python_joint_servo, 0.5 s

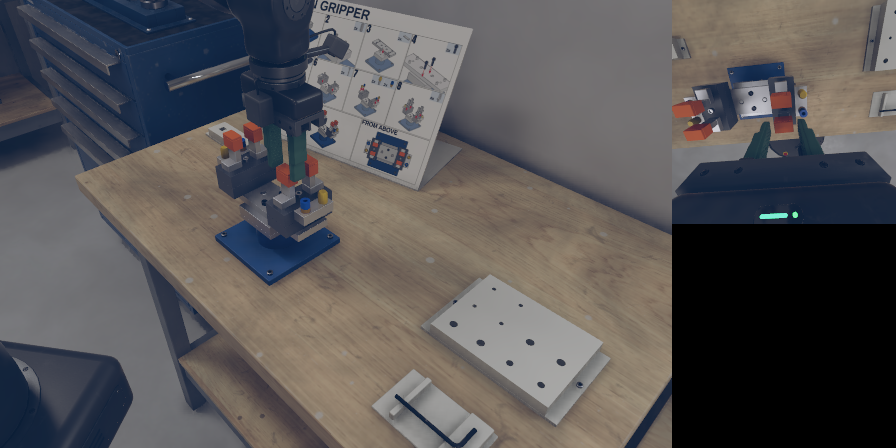R joints 27 32 93 0 55 11, 433 -265 993, 0 0 -100, -62 -79 0, 38. Torso joints 494. Base. Camera -166 -437 1386, 77 13 -63, 16 -99 -1
arm.servo_j([0.475, 0.560, 1.621, 0.001, 0.962, 0.190])
arm.gripper.move(0.038)
torso.move(0.494)
base.move(0.000, 0.000, 0.000)

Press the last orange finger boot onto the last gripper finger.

arm.servo_j([0.460, 0.368, 1.650, 0.001, 1.125, 0.205])
